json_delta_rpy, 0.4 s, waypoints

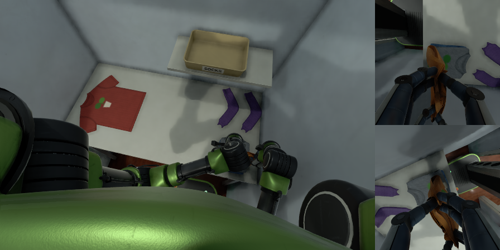R 297 -255 234, 0 6 -100, -95 33 2, 0, tips 0 -7 143, 12 6 146, -12 7 146. L 300 -143 233, 0 -11 -99, 100 -4 0, 1, tips 0 10 144, 12 -8 146, -12 -8 146. Base. Camera 89 10 967, 39 8 -92, 19 -98 0

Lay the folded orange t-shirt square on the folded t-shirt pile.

{"right": {"position": {"x": -7.6, "y": -7.1, "z": -19.7}, "rotation": {"roll": -0.6, "pitch": 0.1, "yaw": -2.9}, "thumb": {"thumb_x": 0.0, "thumb_y": 22.4, "thumb_z": -12.8}, "index": {"index_x": 0.0, "index_y": -20.9, "index_z": -11.0}, "middle": {"middle_x": 0.0, "middle_y": -20.1, "middle_z": -11.0}}, "left": {"position": {"x": -7.2, "y": -7.3, "z": -19.0}, "rotation": {"roll": -0.2, "pitch": -0.2, "yaw": -0.8}, "grip": 0.00, "thumb": {"thumb_x": 0.0, "thumb_y": -26.3, "thumb_z": -15.9}, "index": {"index_x": 0.0, "index_y": 21.6, "index_z": -11.5}, "middle": {"middle_x": 0.0, "middle_y": 22.6, "middle_z": -11.6}}, "base": {"forward": 0.0, "left": -0.3, "turn_left": 0.0}}
